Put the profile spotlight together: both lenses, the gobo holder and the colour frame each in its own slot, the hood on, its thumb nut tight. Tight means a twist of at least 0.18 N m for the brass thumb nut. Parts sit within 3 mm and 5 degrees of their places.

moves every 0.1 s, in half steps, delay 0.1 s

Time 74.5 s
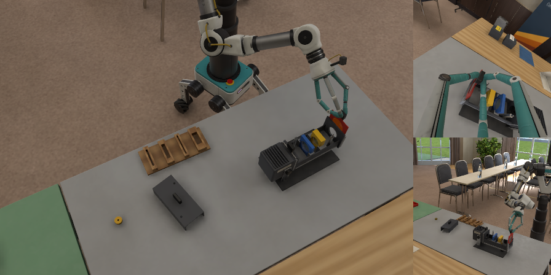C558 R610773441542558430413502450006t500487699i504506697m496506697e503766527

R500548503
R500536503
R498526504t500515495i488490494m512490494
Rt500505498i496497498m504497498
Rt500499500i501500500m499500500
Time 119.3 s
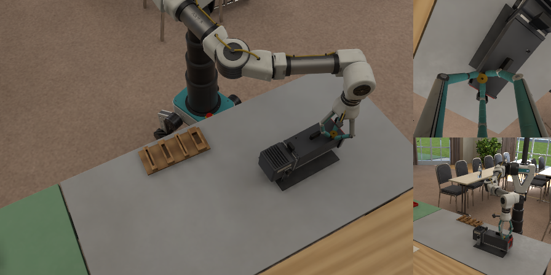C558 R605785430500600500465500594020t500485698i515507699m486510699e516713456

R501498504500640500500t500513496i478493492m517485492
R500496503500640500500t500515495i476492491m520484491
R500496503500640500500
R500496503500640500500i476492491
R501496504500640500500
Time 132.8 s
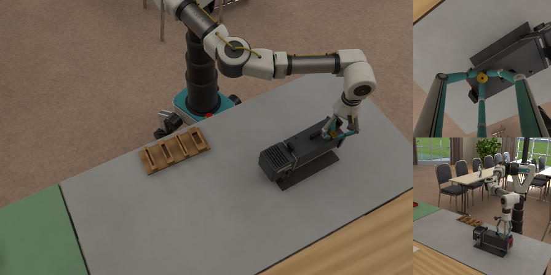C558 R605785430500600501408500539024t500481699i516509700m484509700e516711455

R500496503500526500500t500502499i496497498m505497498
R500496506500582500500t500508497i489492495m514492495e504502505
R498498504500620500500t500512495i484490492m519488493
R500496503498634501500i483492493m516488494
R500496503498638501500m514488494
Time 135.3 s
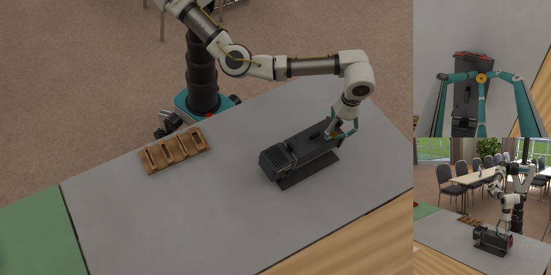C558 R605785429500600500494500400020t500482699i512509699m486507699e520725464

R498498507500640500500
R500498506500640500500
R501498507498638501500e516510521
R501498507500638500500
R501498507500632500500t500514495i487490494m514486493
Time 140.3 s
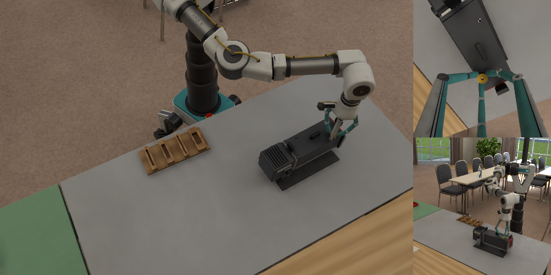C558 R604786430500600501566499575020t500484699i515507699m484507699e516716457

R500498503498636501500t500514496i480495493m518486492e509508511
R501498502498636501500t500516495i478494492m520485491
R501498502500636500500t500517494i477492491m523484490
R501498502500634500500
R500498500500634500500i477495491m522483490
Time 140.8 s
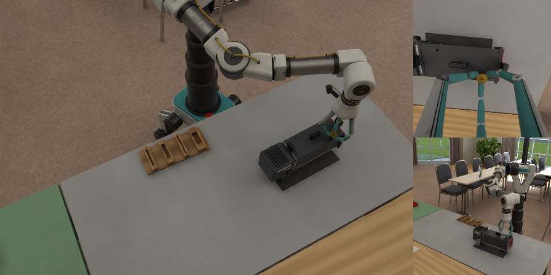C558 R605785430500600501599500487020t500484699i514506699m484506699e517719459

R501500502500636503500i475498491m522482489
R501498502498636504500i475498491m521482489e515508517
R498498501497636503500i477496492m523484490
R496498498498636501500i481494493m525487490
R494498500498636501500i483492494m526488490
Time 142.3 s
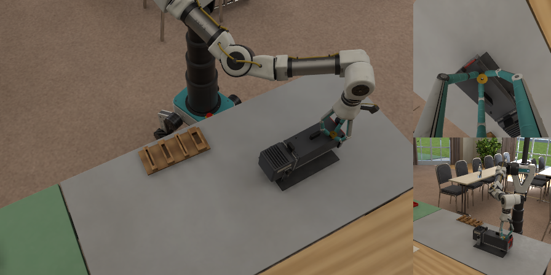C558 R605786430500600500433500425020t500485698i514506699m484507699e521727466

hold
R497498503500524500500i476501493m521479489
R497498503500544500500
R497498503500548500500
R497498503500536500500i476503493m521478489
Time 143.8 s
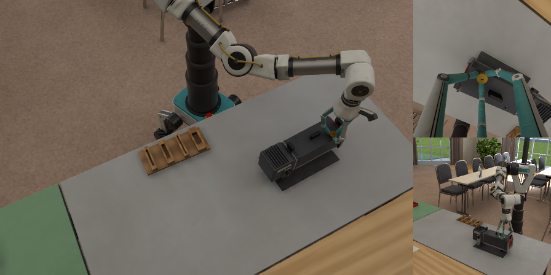C558 R605786430500600501410500456020t500485698i515505699m484508699e522728468

hold
hold
R498498504500496500500t500511496i485497495m517485492
R498498504500488500500t500504499i494501499m505494498
R498496504500480500500t500499500i500501500m499500500
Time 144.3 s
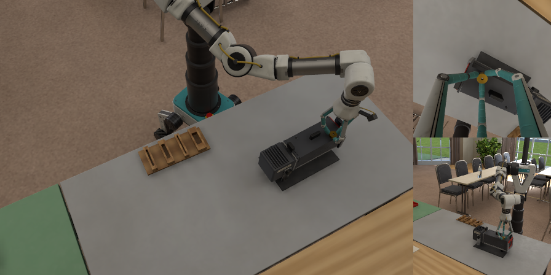C558 R605786430500600501411500454020t500484698i516504699m485509699e522728468

R497490503500478500500t500499500i500502500m498500500
R498468504t500498500i501502500m498501500
R497440505497492500500t500501500i499501500m499500500e498476486
R489420518491498492500t500498500i502502500m497502500
R478416533481500485500t500497500i503503500m498502500
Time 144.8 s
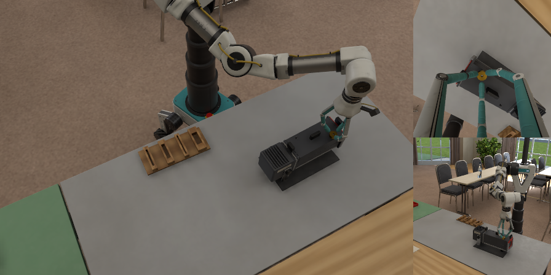C558 R604778430501600499416500446025t500483699i517507699m482510700e520726465

R465434544473500478500t500490501i508507500m494504500
R458448553469500474500t500496501i502503500m499501500
R454464557468500472500t500493501i505505500m495503500
R455468558468500472500t500497500i502502500m498501500
R458472555468500475500t500491500i507505500m493504500e428558497
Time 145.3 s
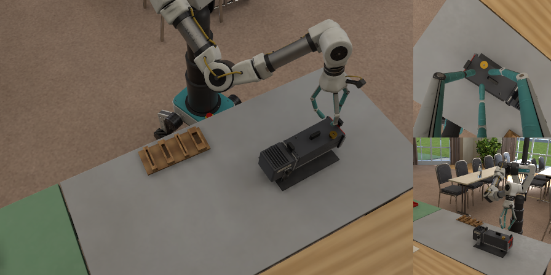C558 R597767438520595477416504445042t500472700i524513699m476513700e504743462

R463474551470500478500t500498500i501501500m499501500
R471480539477500483500t500494500i505503500m495503500
R478486530484498488500t500491500i508505500m492505500
R489492518491500492500t500485500i513508500m487508500
Rt500483500i515509500m485509500
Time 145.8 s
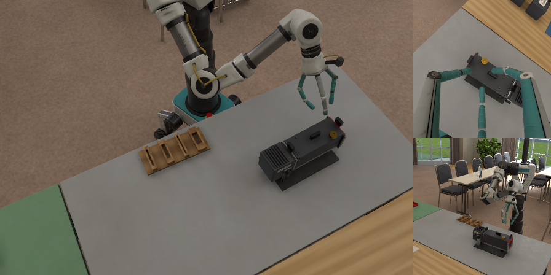C558 R592763445532587462417506444067t500459700i534520700m466520700e494750462

Rt500484500i514508500m486508500
Rt500490500
hold
Ri502501500
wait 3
R501498502
hold
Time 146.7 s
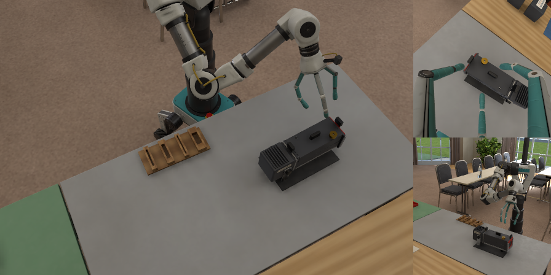C558 R592763445532587462417506444098t500444700i548528700m452527700e494751462

hold
hold
hold
hold
hold
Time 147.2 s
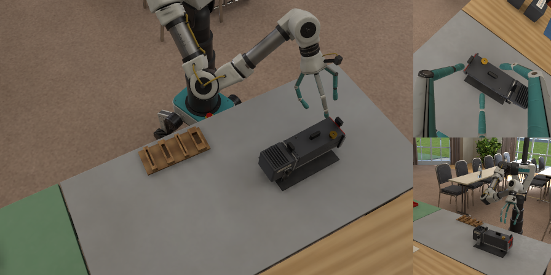C558 R592763445532587462417506444098t500444700i548528700m452527700e494751462

hold
hold
hold
hold
hold
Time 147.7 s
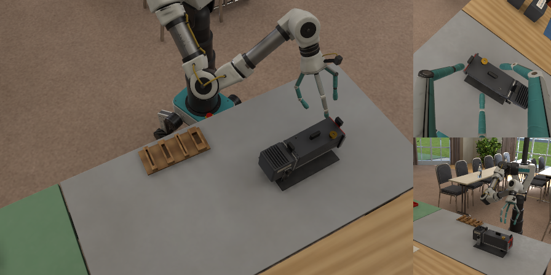C558 R592763445532587462417506444098t500444700i548528700m452527700e494751462

done
